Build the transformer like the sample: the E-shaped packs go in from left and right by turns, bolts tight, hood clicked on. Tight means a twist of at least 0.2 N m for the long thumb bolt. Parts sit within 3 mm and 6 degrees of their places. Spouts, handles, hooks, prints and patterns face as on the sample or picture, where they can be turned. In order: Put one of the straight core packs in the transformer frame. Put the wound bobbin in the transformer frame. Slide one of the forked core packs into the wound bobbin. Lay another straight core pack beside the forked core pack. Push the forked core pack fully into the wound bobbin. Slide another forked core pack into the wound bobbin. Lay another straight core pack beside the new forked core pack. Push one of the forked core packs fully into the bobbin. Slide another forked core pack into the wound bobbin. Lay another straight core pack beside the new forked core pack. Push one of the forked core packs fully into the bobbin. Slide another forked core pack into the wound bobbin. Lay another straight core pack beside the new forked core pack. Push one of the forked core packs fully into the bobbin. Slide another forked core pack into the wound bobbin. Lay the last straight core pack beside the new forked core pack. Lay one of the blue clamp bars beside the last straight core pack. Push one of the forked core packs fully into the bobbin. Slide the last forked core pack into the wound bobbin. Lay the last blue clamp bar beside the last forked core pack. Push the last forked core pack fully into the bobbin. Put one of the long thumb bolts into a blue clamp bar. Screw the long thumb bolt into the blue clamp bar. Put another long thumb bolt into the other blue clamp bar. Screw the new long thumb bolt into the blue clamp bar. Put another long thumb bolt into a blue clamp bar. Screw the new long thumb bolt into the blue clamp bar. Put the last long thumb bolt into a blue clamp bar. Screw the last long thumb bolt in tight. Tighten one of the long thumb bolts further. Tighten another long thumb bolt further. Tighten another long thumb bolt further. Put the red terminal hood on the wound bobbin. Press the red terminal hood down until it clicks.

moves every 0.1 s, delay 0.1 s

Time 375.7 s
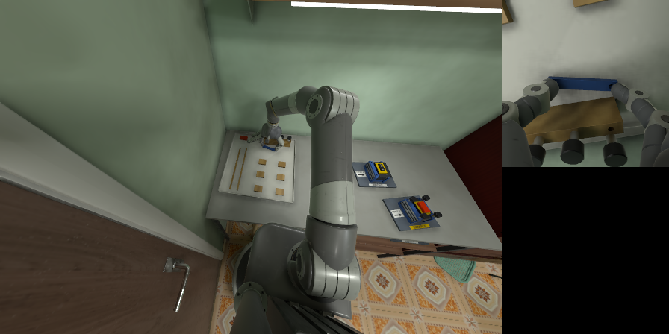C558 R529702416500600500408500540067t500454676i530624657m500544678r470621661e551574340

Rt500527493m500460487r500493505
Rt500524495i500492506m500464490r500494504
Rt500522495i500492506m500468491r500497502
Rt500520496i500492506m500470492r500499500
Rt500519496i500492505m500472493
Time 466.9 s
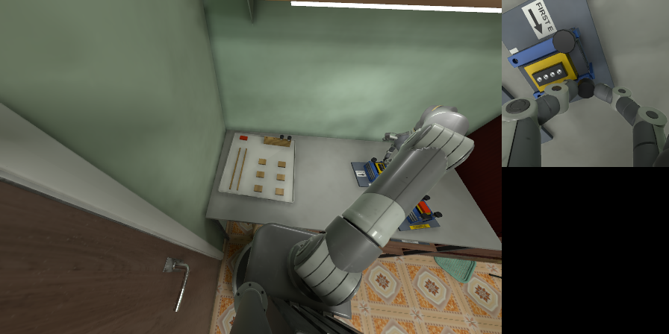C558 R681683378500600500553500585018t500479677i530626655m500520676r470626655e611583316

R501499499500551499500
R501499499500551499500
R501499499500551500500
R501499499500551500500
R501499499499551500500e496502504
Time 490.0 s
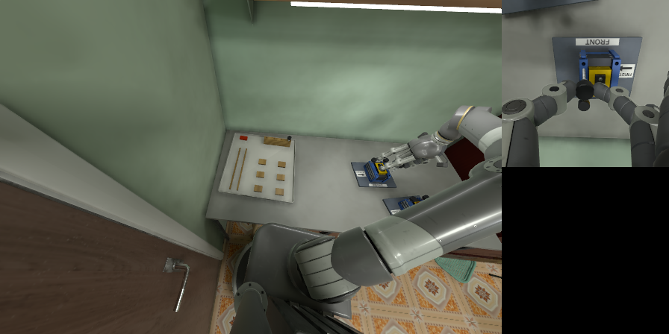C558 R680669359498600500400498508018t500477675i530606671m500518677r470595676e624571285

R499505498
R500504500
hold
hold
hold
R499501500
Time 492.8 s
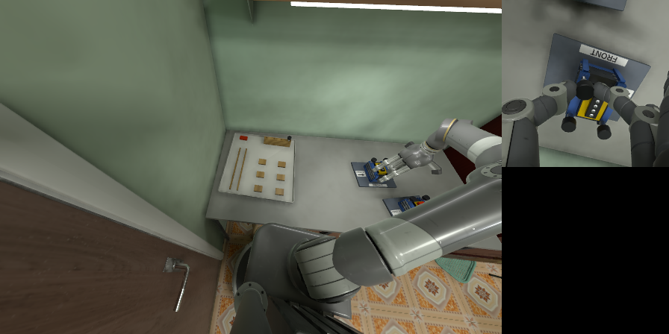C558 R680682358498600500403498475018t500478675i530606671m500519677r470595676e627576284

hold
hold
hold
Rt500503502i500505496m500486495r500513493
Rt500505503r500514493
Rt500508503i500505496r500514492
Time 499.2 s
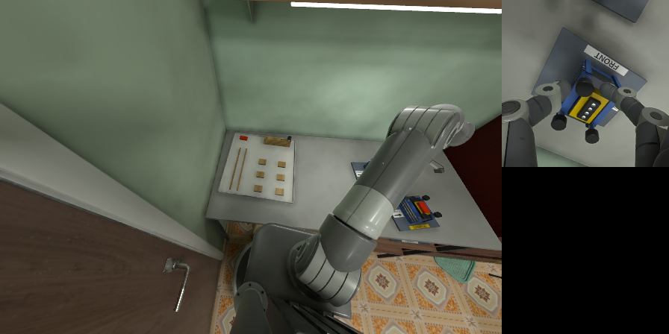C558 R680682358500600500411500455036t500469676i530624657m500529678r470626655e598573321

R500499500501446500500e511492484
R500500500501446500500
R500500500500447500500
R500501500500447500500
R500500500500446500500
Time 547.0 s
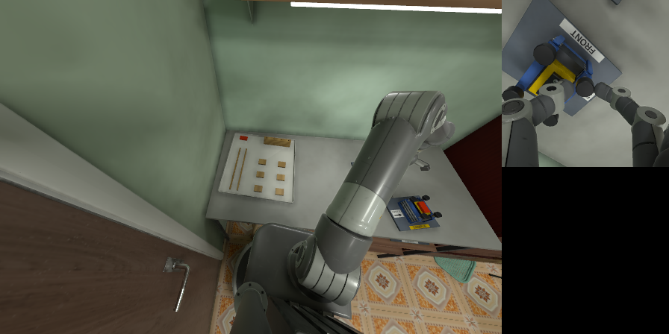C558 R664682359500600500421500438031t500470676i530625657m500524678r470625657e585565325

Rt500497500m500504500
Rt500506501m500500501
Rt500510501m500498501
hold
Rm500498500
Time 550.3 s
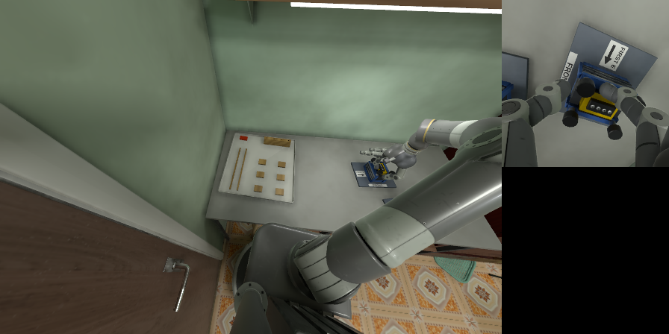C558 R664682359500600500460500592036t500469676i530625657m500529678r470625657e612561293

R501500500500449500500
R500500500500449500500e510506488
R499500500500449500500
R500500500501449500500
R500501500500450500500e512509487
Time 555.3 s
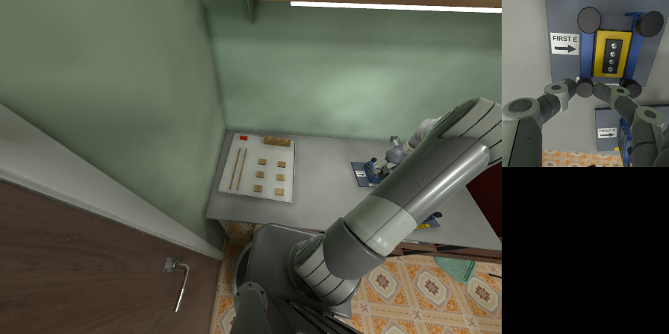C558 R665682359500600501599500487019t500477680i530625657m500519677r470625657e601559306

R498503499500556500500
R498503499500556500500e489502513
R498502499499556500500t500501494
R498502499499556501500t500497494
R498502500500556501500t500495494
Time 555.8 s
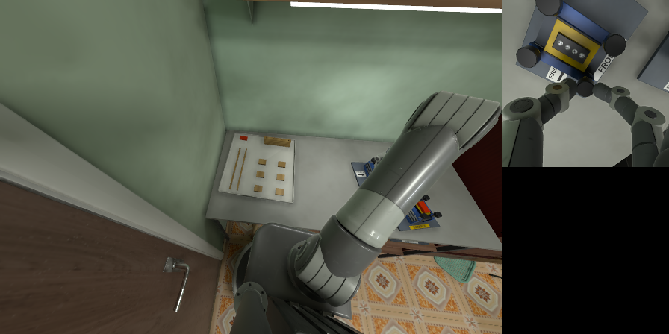C558 R665682359500600500534500406019t500477679i530625657m500519676r470625657e594560314

R498501502500556500500t500501493
R498501503500556500500t500508494
R499501503500556500500t500514496
R500501503500541500500e491507511
R500501503499517500500
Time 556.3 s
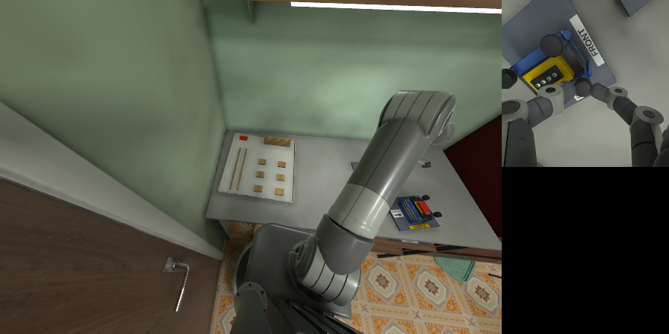C558 R664682359500600500431500427017t500477671i530625657m500516675r470625657e586564324

Rt500508498m500483492
R500502501500499500500m500482492
hold
Rt500504499m500488495
Rt500493500m500511499
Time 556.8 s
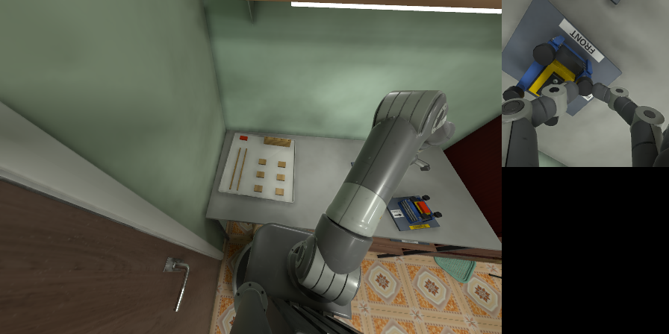C558 R664682359500600500421500439015t500479672i530625657m500518676r470625657e585565325

Rt500489500m500509498
Rt500486500m500509498
Rt500494501m500510500
Rt500499502m500505502
Rt500502503m500501504
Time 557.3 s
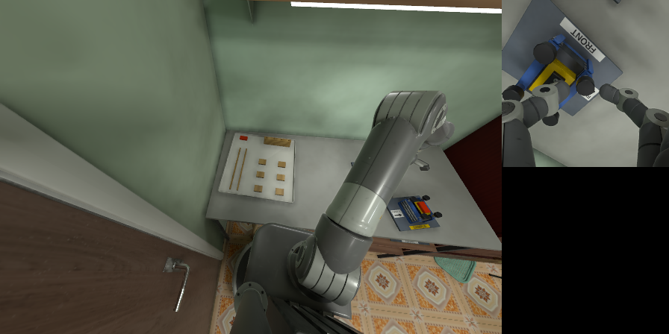C558 R664682359500600500421500438038t500468673i530625657m500530674r470625657e585565325

Rm500498503
Rt500500502
Rt500500501
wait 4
R500501500
R500502500
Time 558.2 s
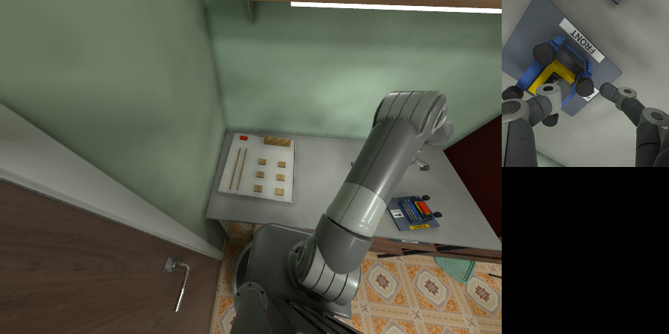C558 R664682359500600500421500438036t500469676i530625657m500529678r470625657e585565324

hold
hold
R499499500500476500500t500499500
R499498500500451500500
R500498499500444500500
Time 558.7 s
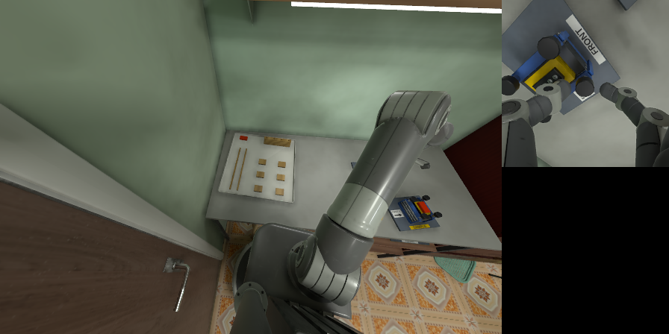C558 R664683359500600500440500420036t500469676i530625657m500529678r470625657e586564323

R501498500500444500500
R500500501500444500500
R500500500500443500500e516494482
R500500499500444501500
R500499499500444501500
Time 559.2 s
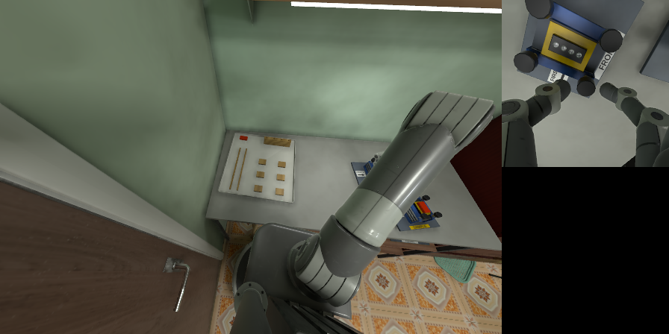C558 R664682359500600500545500410037t500469676i530625657m500529678r470625657e594560314

R500499500500444500500
R499500501501444500500
R500500500500446500500
R500500499500447500500
R500500500500447501500
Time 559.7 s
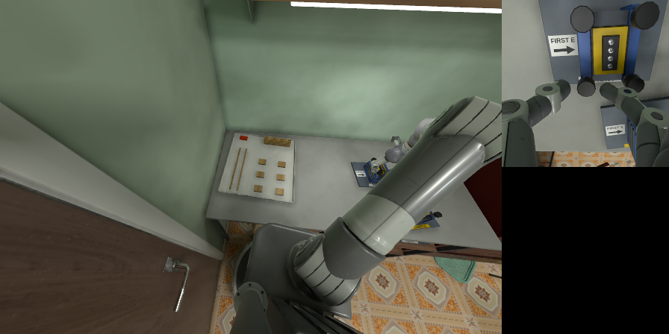C558 R664682359501600500600499497037t500469676i530625657m500529678r470625657e600559307

R500500500500446501500
R500500500500446500500
R500500500500447500500e513502485
R500500499500447500500
R501500499500447500500
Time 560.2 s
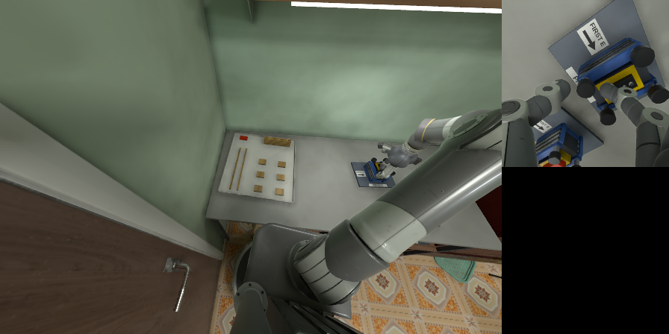C558 R664682359500600500552500585037t500469676i530625657m500529678r470625657e607559299

R500500500500448500500
R499500501500448500500
R499500500500449501500
R500500499500449501500
R501500500500449500500
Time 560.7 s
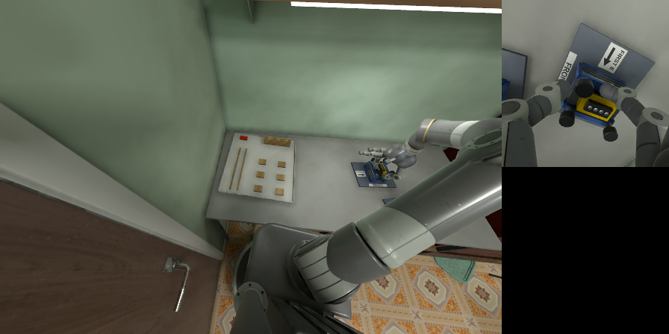C558 R664682359500600500455500589037t500469676i530625657m500529678r470625657e613561293

R500500500500450500500
R500500500500450500500
R500500500500449500500
R499500500500449500500e510507489
R499501500500449500500e516512483
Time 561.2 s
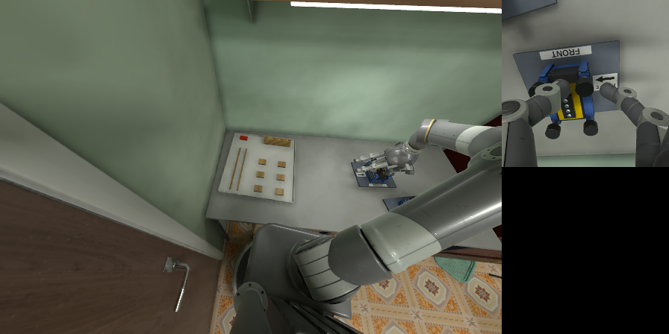C558 R664682359500600500401500511037t500469676i530625657m500529678r470625657e617563287

R500503500500449500500e524522476
R501502500500463500500e521521479
R501500500501485500500
hold
R499500501500500500500
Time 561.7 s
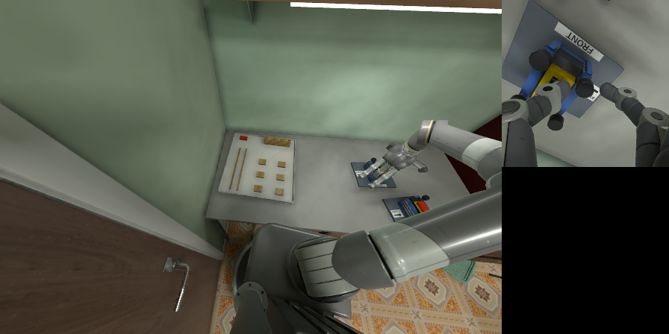C558 R664683359500600500414500449037t500469676i530625657m500529678r470625657e626571278

hold
Rt500502500m500498500
Rt500510500m500485497
Rm500480493
Rm500480493
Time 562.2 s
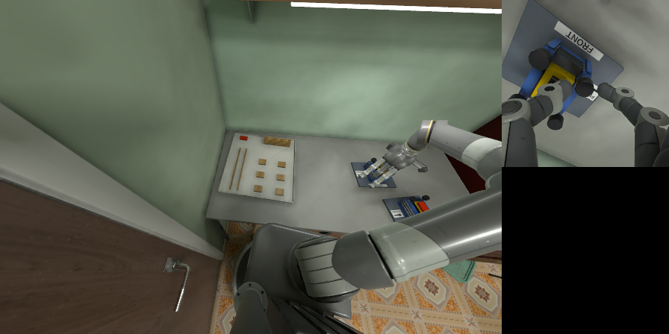C558 R664683359500600500414500449025t500473676i530625657m500522677r470625657e626571278

Rt500506500m500481492
Rt500509500m500481492
R501500500t500513499
Rt500516497
Rt500519494
Rt500520492m500481491
Rt500520489
hold
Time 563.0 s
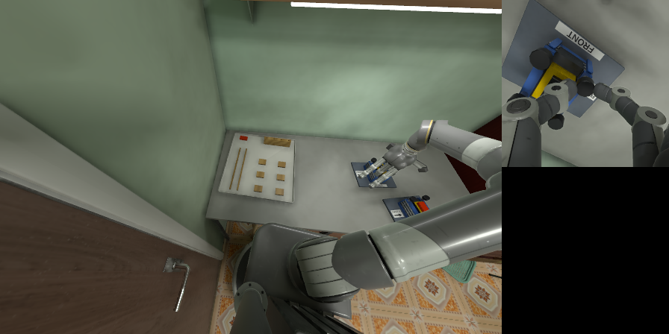C558 R664683359501600500414501449019t500478678i530625657m500520676r470625657e626571278

hold
R499500499500504501500
R499500499499522500500e489489512
R499500498499540500500e478479524
R499499498500549500500e479481522
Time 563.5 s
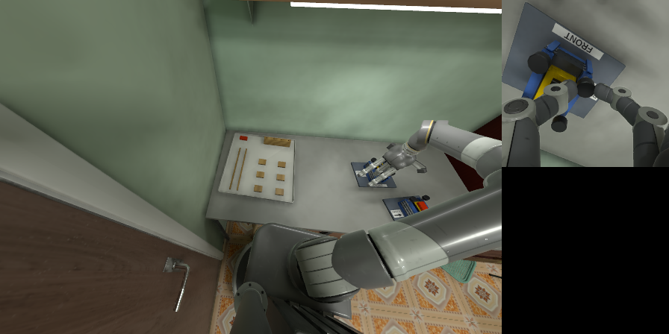C558 R664683359500600500408500462019t500479675i530625657m500520675r470625657e624570281

R500499498500552500500
R500499498500552500500
R499499498500552500500
R499499498499552500500
R499499499499552500500
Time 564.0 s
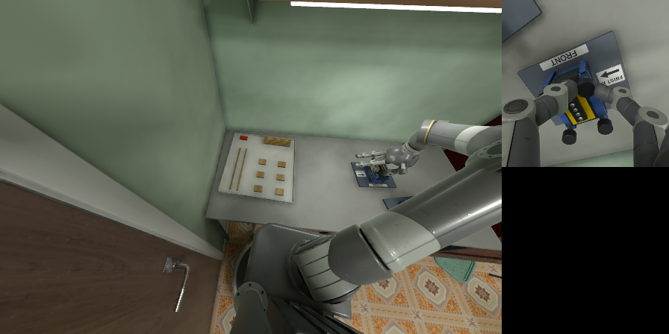C558 R665683359500600500416500555019t500479675i530625657m500521675r470625657e617563289

R499499499500552499500
R499499499500552499500
R499499499499552500500e492496509
R499499500499552500500
R499499500500553500500
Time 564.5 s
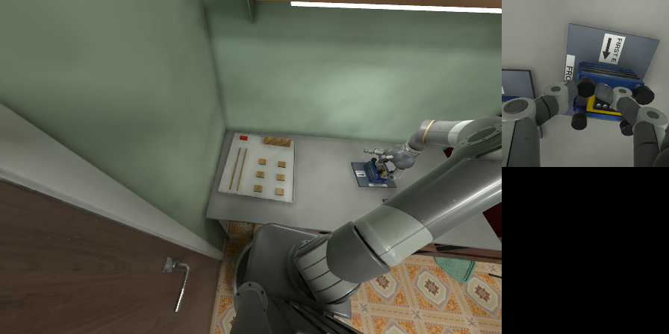C558 R665683359500600500502500600019t500479675i530625657m500521675r470625657e612561295

R499499500500554500500
R500499500500553500500
R500499501500553500500
R500499501499553500500
R500499501499553500500
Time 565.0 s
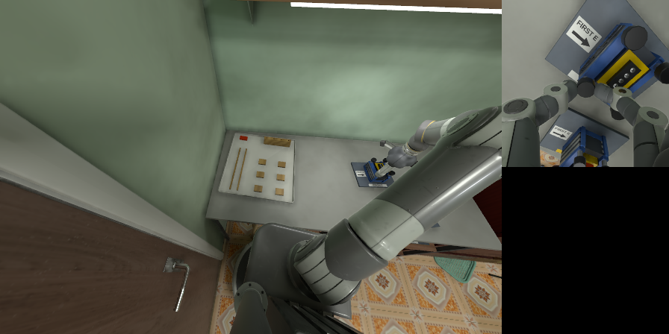C558 R665683359500600500587500549019t500479675i530625657m500521675r470625657e606559302

R501499501500554500500
R501499501500554500500
R501499500499555500500e489502512
R501499500499556499500
R502499500500557499500
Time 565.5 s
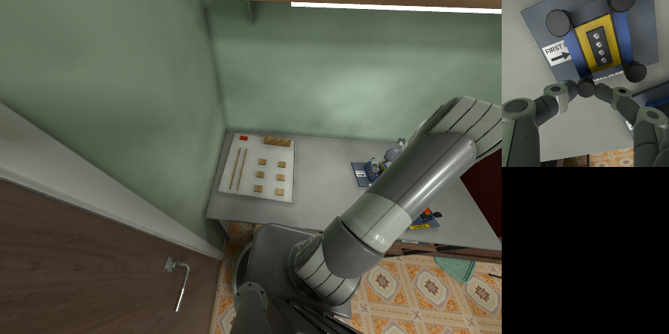C558 R664683359499600500586500448019t500479675i530625657m500521675r470625657e599560309

R502499500500557500500
R502499499500556500500
R502499499500556500500
R502499499500556499500
R502499498499556499500e488506513
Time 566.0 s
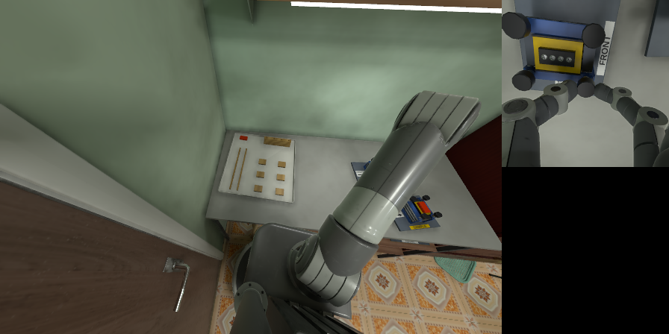C558 R664683359499600500492500400019t500479675i530625657m500521675r470625657e591562318

R501499498499556500500
R501498498500543500500
R501498498500520500500
hold
hold
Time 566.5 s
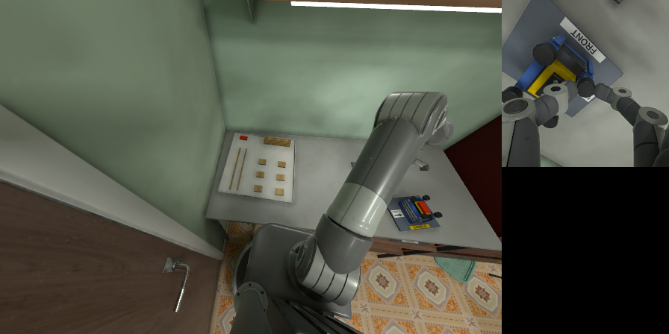C558 R665683359499600500421499439019t500479675i530625657m500521675r470625657e586565324

Rt500491500m500505500
Rt500484500m500511500
Rt500480499m500510499
Rt500486500m500511500
Rt500499500m500502501
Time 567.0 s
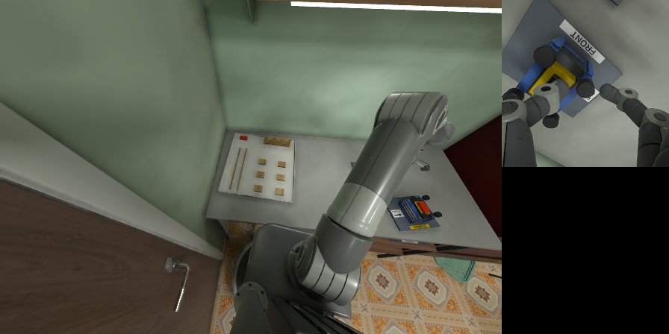C558 R665682359500600500421500439042t500464675i530625657m500530675r470625657e586565324

Rt500506501m500498503
Rt500507501
Rt500505501
Rt500504501
Rt500505500
Rt500506500
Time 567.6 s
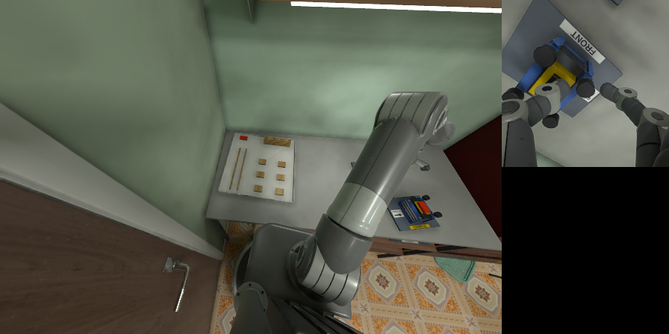C558 R665682359500600500421500438038t500468676i530625657m500529678r470625657e586565324

Rt500505499
R500501500500496500500t500503499
R500500500500476500500t500499499
R500498499500454500500t500495499
R500498499500445500500t500495500
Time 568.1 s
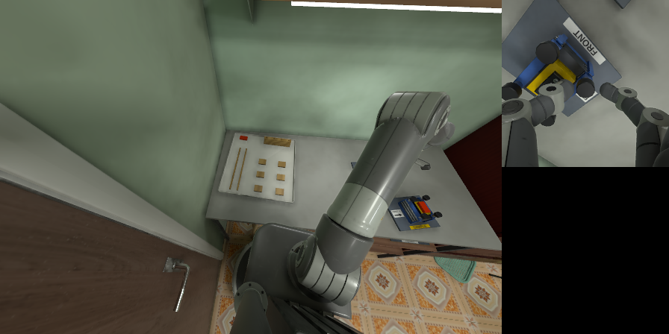C558 R665683359500600500432500426032t500473675i530625657m500529678r470625657e587564323

R500498500500444500500
R500500500500444500500t500499501
R500500500500444501500
R500500500500444501500
R500500500501444500500e515495482
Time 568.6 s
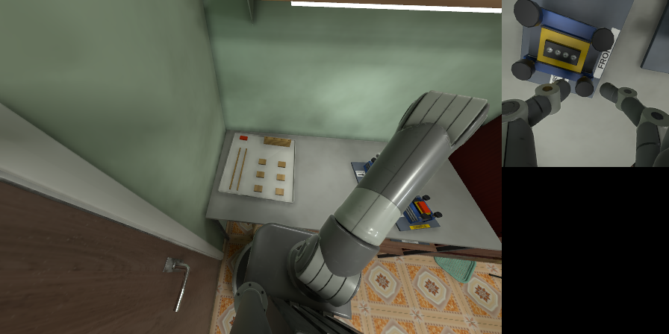C558 R665682359500600499534499406037t500469676i530625657m500529678r470625657e594560315

R500499500501444500500
R500499500500444500500
R500500500500445501500
R499500500500446501500
R500500499500446500500
